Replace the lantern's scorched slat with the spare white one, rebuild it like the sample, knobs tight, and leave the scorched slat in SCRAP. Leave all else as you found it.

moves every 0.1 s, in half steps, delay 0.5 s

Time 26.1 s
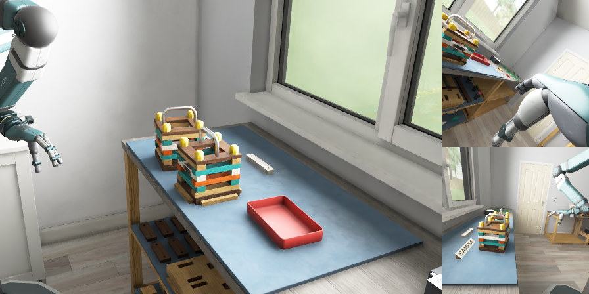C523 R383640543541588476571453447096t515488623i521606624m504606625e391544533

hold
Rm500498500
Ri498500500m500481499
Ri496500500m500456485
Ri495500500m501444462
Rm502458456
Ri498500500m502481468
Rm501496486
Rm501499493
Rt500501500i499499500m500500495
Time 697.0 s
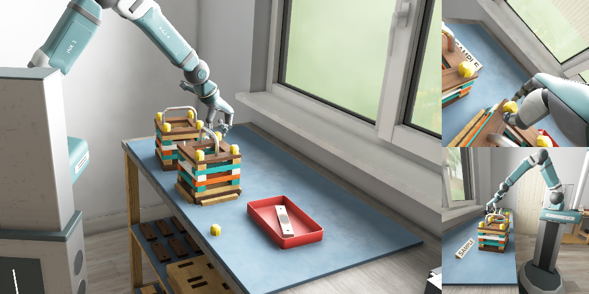C523 R502635601495599489580511559016t516524624i516566625m506544572e427522553

R504498486555602522500t501508498i502493498m499500500
R502500487553588514500t502499500i499502500m500500502
R501498497511518503500t502498500i499502500
R501498506466444491500i499501500
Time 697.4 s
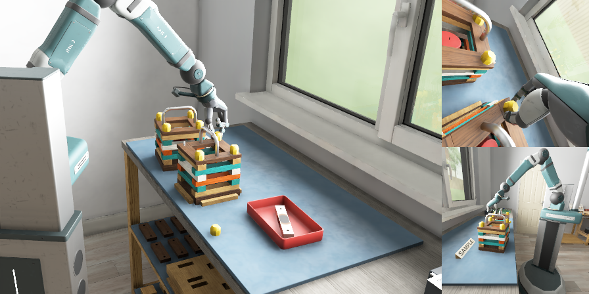C523 R502635602503598482570511570011t516528624i515563624m507544571e426522553

R500500512446406481500
R495500512447398474500
R490500510453398464500t500501500
R488502507462406459500
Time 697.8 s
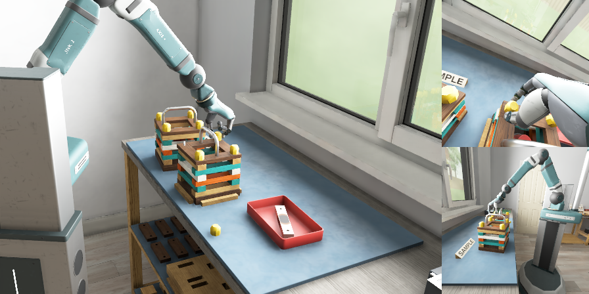C523 R502635601486596525599511511013t514527624i517564625m506544570e426521551

R491500505476442472500t500502500
Rt499502499
hold
R500500500500500500500
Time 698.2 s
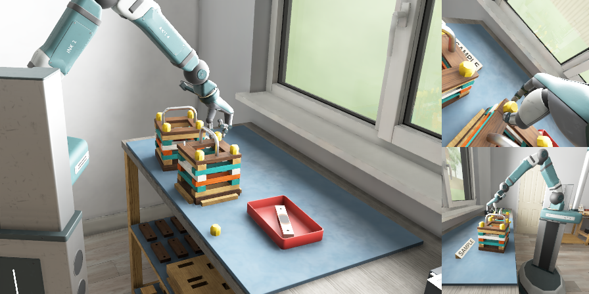C523 R502635601495599488580511560015t516524624i516566625m507544571e427522553

R498500501
Rt499499501i499498501m500500503
hold
R502500499505508504500i499497501
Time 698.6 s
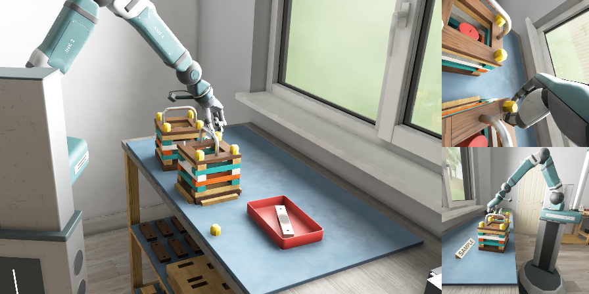C523 R501635602523594474548512587015t516525624i516566625m507544571e425521554

R505500497518542520500t500502500i500499500
R511500494532578537500t501511498i501490497m500500499
R511500492542596539500t502518495i503483494m500500497
R509500488547602531500t501511498i501490497m500500498
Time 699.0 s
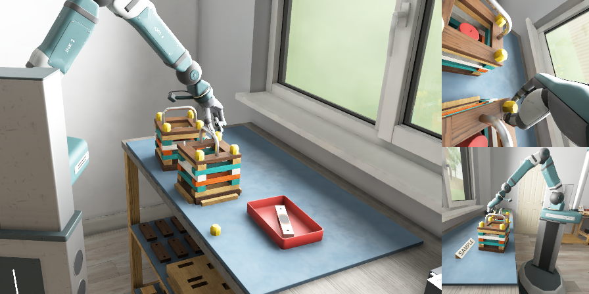C523 R501635602523594474548512587015t515525624i516566625m507544572e424521554

R503500485554600523500t500503500i500498500m500500501
R501500486551586513500t500497501i500503501
R500500496510518501500t500495500i500505500
R501500506466444491500t500495500i500504500
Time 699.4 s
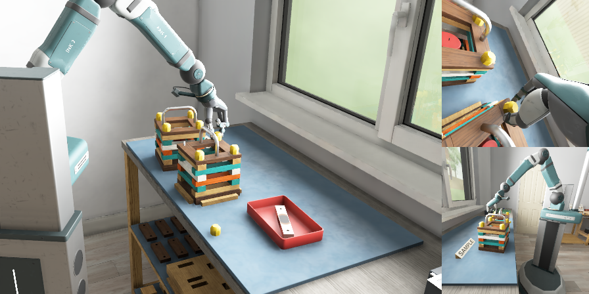C523 R502635602503598482570511570014t515525624i515565626m507544574e426522553

R500500512446406481500t500498500
R493498513449398473500t501508500i500494500
R490498510455398463500t501508500
R488500507464414463500t500508499i500493499
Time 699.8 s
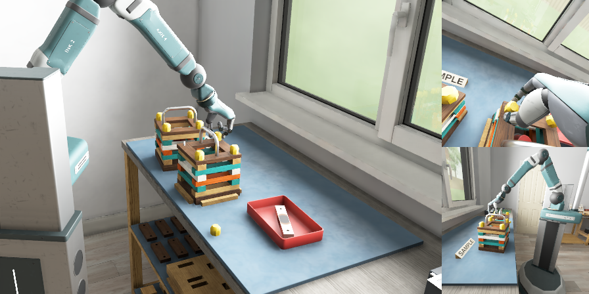C523 R502635601486596525599511511014t515525625i515565626m507544573e426521551

R496500502493484492500t500506498i501494498
R508500498523558526500t500515496i502485495m500500498
R511500494541594537500t502523492i504477491m500500497
R508498489548602533500t503520494i503481493m500500498
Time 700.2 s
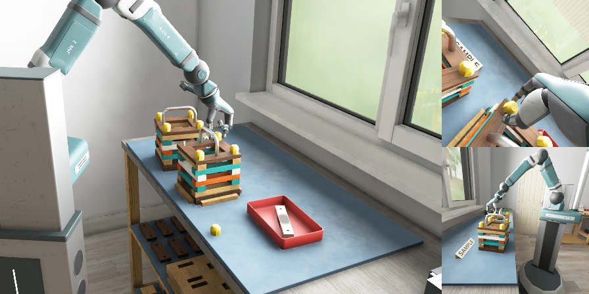C523 R502635601495599488579511560018t515523625i515568626m507544574e427522553

R504500486554600523500t502507499i501495499m500500501
R500500488551586513500t502498500i500502500
R499498498510518501500t502496500i500505500m500500502
R501498506466444491500t502495500i500505500
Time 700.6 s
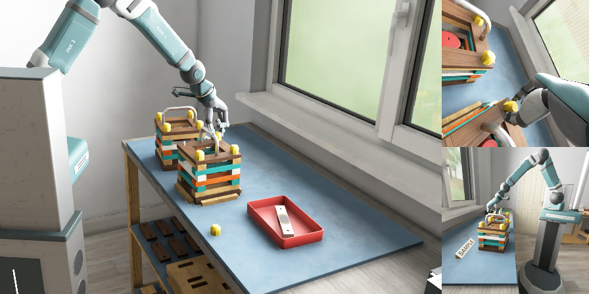C523 R502635602503598482570511570012t514526625i515564625m507544574e426522553

R500500512446406481500
R495500512449398473500t501507500i500496500
R490500510455398463500i500495500
R488500507464414463500t501506500i500495500
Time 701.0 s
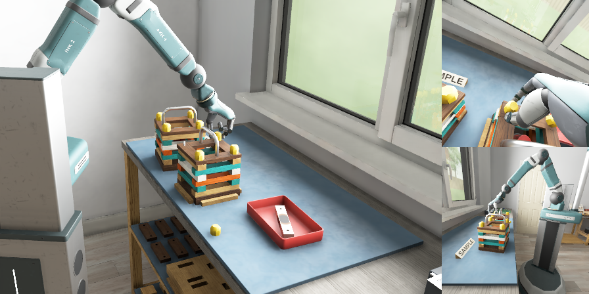C523 R502635601486596525599511512013t512526624i515564625m507544573e426521551

R496500502493484492500t501500500i500495500
R508498498523558526500t500510498i501491498m499500499
R512500493541594537500t502519494i503483494m500500497
R508500489548602533500t501519495i502485495m500500498
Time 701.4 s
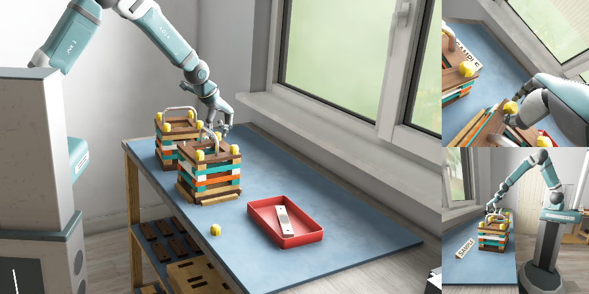C523 R502635602495599488579511560018t514523624i515568625m507544574e427522553

R504500486554600523500t501506499i500496499m501500500
R501500486551586513500t501497501i499502501m500500502
R500500496510518501500t502495500i500505500
R501500506466444491500t501494500i500506500
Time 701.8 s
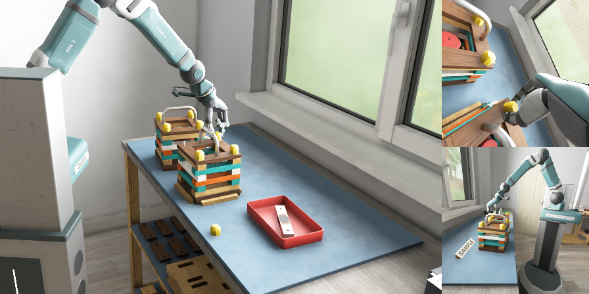C523 R502635602503598482570511570013t515526625i515564626m507544574e426522553

R500500512446406481500t501496500
R493498513449398473500t500508500i500494500
R490498510455400463500t500509500i500494500
R488500507464414463500t500509499i500493499
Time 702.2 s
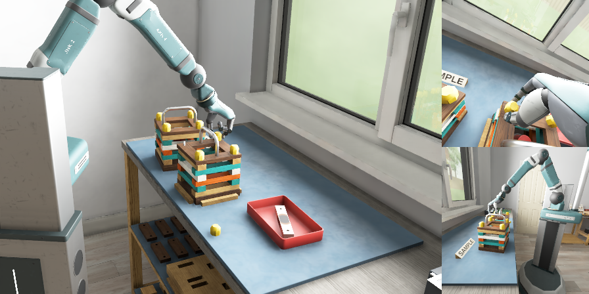C523 R502635601486596525599511512013t514526625i515564626m507544573e426521551

R496500502492482493500t500506498i501494498
R508500498523556526500t501515495i502485495m500499498
R512500493541594537500t502524492i504477492m500500497
R509498488548602533500t502521494i503481494m500500498
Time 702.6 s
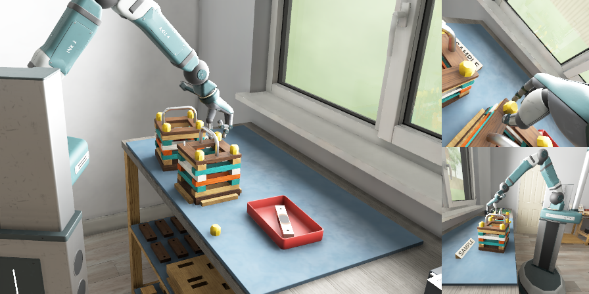C523 R502635601495599488579511560019t515522625i515569626m507544574e427522553

R504500486554602523500t501507499i501495499m500500501
R501500486551586513500t501498500i499503500m500500502
R500500496510518501500t501496500i499505500
R501498506466444491500t501495500i500505500
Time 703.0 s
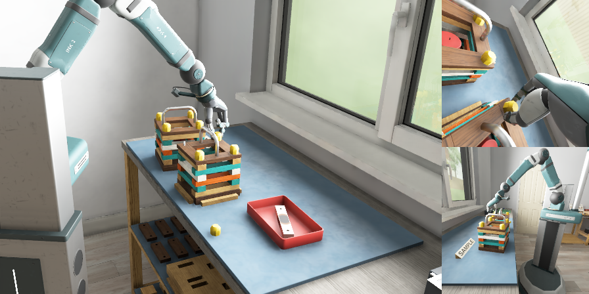C523 R502635602503598482570511571012t515527625i515564625m507544573e426522553

R501500513447408483500i500503500
R493500513449398473500t500499500i500502500m500500501
R490500510455398463500t500501500
R488500507462406459500
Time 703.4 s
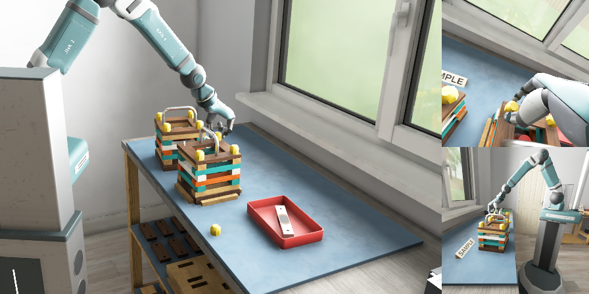C523 R502635601486596525599511512013t514526625i516565626m507544573e426521551

R491500505476442472500
R496500502
R498500501499496498500
hold
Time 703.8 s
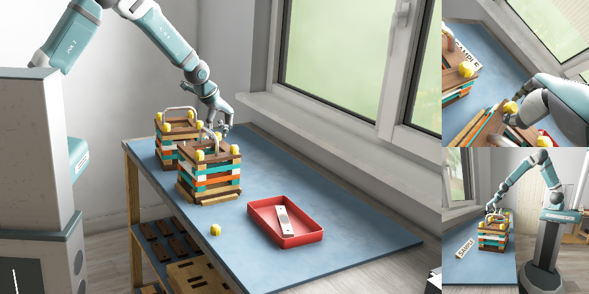C523 R502635602495599488580511560020t515522625i516569625m507544573e427522553

R500500500
hold
hold
hold
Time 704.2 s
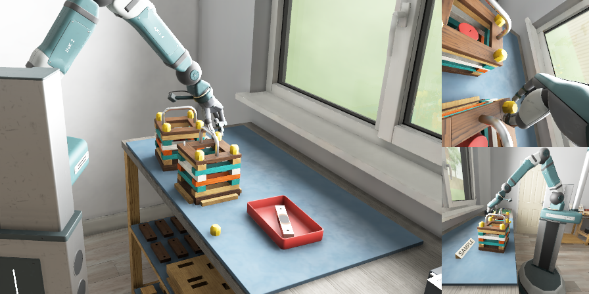C523 R501635602523594474549512587019t515523625i515570625m507544574e425521554

hold
R500502500
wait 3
Rt500506500i500490500
R502500499503508505500
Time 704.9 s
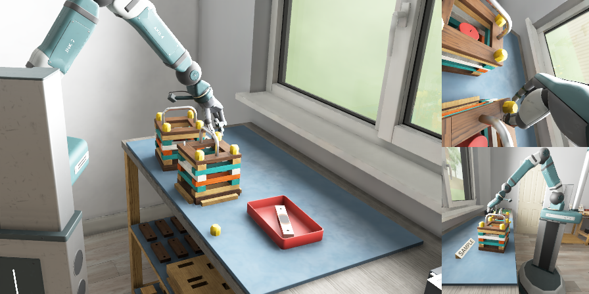C523 R501635602524594474548512587019t515523625i515570625m507544574e425521554

R507498496516542521500t500506500i500494500
R511498494531578536500t501506498i501495498
R510500490542596539500t502515496i502486495m500500498
R509500488549602530500
R504500486555602522500t500504500i500496500m500500499
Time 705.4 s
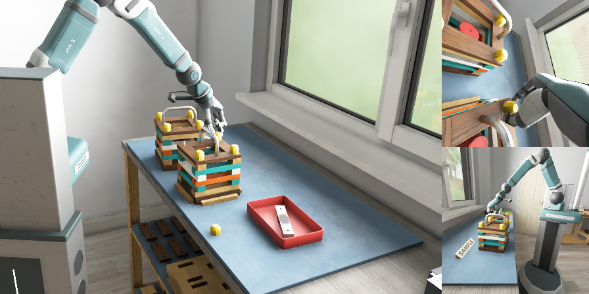C523 R501636602523594474549512586015t515525625i515566626m507544574e425521554

R501500486551586513500t500498501i500502501m500500501
R500500496510516501500t500496500i500504500
R501500506466444491500t501494500i500506500
R500500512447408483500t501496499i500507499
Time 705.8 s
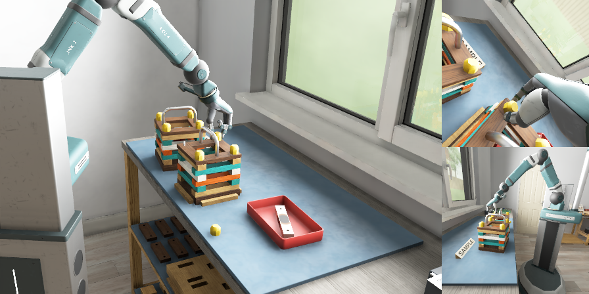C523 R502636601490599495586511549012t515526624i515564625m507544573e427522553

R495498512447398474500t501508500i500494500m499499501
R490498510453398464500t500508500i500493500
R488502507464414463500t500507500
R496500502493482492500t500509497i501493497m500500499
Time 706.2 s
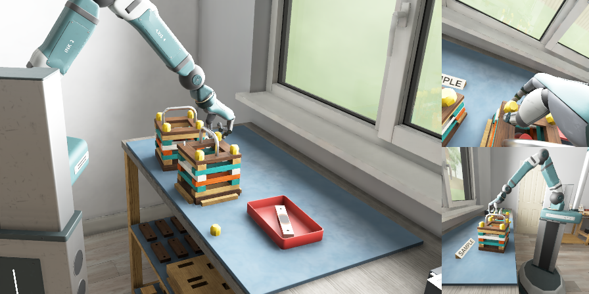C523 R502636601486597518597510520017t514524625i515567626m507544574e426521551

R508498498523556526500t501518494i503483494m500500497
R511498494541594537500t502522493i503479492
R509498491550602532500t502514496i502487496
R502500487555602522500t502505499i500497499m500500501
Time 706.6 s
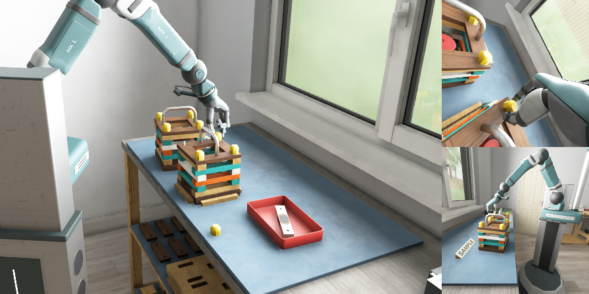C523 R502635601511597478562511578014t515526625i515566626m506543574e426522553

R500500488551586513500t503499501i500503501m500500502
R501498497511518503500t503496501i500505501
R502498508467444493500t503496500i500505500
R500500512446408481500
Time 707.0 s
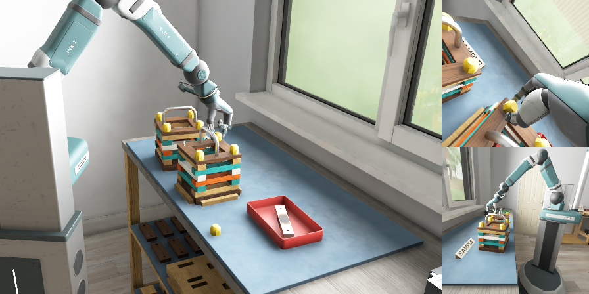C523 R502636601490599495586511550011t512527624i515563625m506543572e427522553

R495500512449398473500t501509500i500494500
R489500508455398463500t501507500
R488502507464414463500t501503500i500495500
R497500504493484492500t500504499
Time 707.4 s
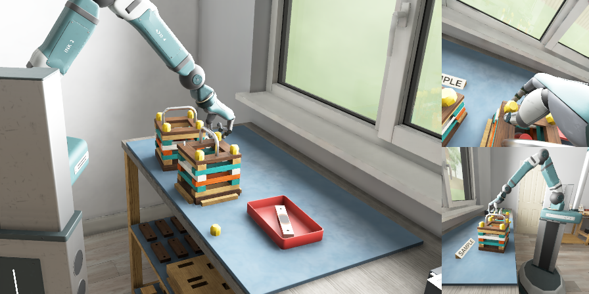C523 R502635601485597518597511520016t514525625i515567626m506543574e426521551

R508498498523558526500t500513497i501489497m500500499
R510498492541594537500t502523493i503480493m500500497
R508498489548602533500t503520494i503482494m500500498
R504500486554600523500t502506499i501495499m500500501
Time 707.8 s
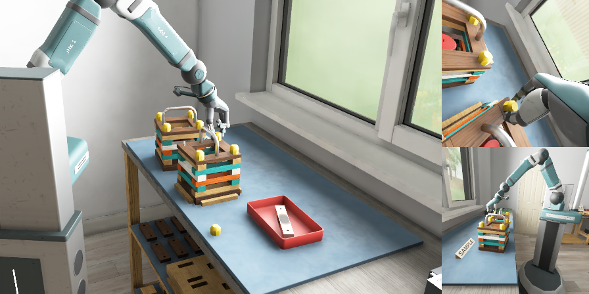C523 R502636601511597478562511578013t515527625i515565626m506543574e426522553

R500500488552586512500t502497500i500503500
R501498497510518501500t502496500i500505500
R502498508466444491500t502494500i500506500
R500500512446406481500t500495500
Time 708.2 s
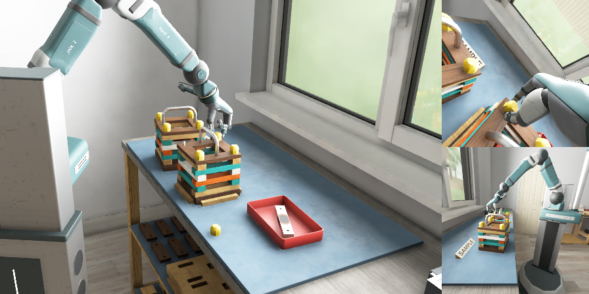C523 R502636601490599495586511549011t513527625i515563625m506543572e427522553

R495500512447398474500t500508500i499495500m500500501
R489500508453400464500t500508500i499494500
R488502507464414463500t501508500i500494500
R496500502493482492500t500504499
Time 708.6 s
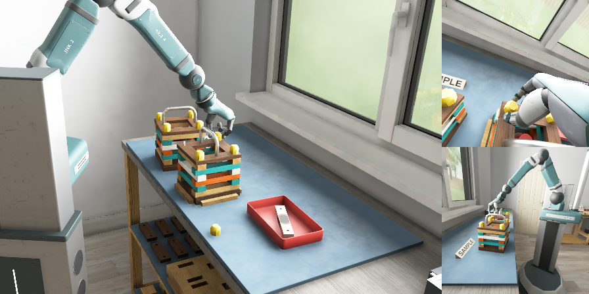C523 R502635601486597518597511520016t515524625i516567626m506543573e426521551

R508498498523558526500t501512497i502489497m500500499
R512498493541594537500t502521493i503480493m500500497
R509500491548602533500t502519494i503482494m500500498
R504500486555602522500t501506499i501495499m500500501
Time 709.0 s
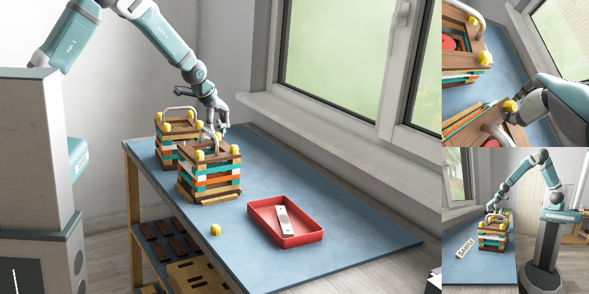C523 R502636601511597478562511578013t515526625i515566626m506543574e426522553

R501500486552586512500t501498501i500503501
R501500497510518501500t502496500i499506500
R502500508465444494500t501495500i499507500
R500500512447406483500t501495499
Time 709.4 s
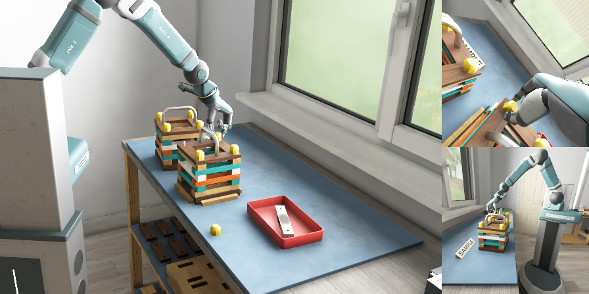C523 R502636601490599495586511549011t514527625i516564625m506543572e427522553

R495498512449398473500t501499500i500502500
R489498508455398463500
R486502508460406460500t500502500
R491502505476442472500i500499500
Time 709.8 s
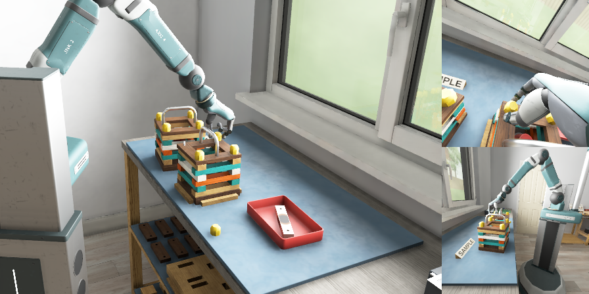C523 R502636601486597518597511520016t514524625i516568626m506543574e426521551

R496500502492480489500
hold
R500500500500500500500
hold
